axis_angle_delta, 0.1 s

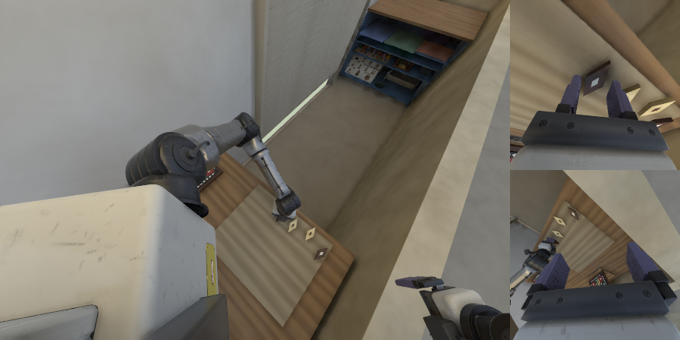R 480 -80 1244, 0 0 -100, 0 -100 0, 94. L 325 233 863, 0 0 -100, 92 -40 0, 44. Base. Camera 170 64 1668, 8 46 -88, 99 -16 0

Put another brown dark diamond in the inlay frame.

right position: 0.0 0.0 0.0
left position: 0.0 0.1 -1.1
base: 0.0 0.0 0.0
